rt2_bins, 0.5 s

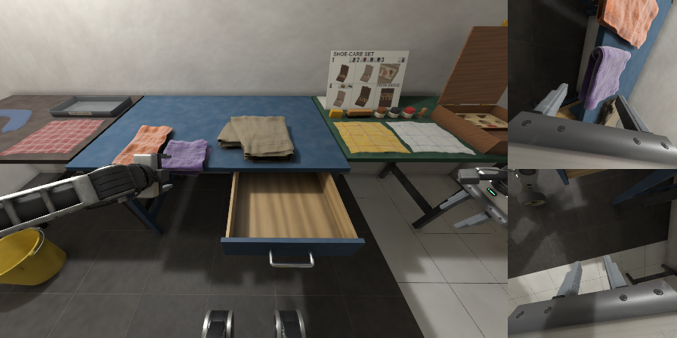R 338 -503 862, 9 1 -100, 100 0 9, 40. L 501 279 849, 76 0 -65, 65 0 76, 86. Base. Head 0 45. Camera 121 0 1243, 71 0 -71, 0 -100 0

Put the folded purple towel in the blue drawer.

0 128 122 128 127 128 128 163 130 128 127 128 128 128 63 128 128 128 128 128
